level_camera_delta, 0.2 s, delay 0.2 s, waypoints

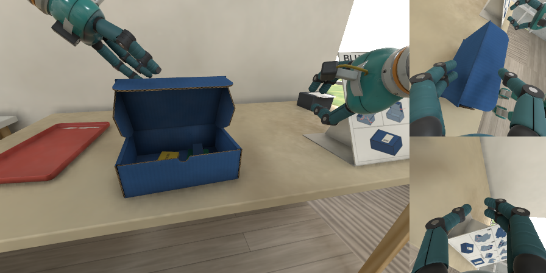R 239 81 351, -2 41 91, 14 -90 41, 23, tips 0 -20 145, 12 20 146, -12 19 146. L -111 28 340, 70 69 21, 49 -25 -84, 75, tips 0 47 145, 12 -46 147, -12 -45 147. Base. Head -11 26. Camera 1061, 0 44 90, 100 0 0

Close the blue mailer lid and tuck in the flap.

R503504496509499484504t500498501i500502501m500502501 L518554508507501507501t500501500i500500500m500500500 B500500500
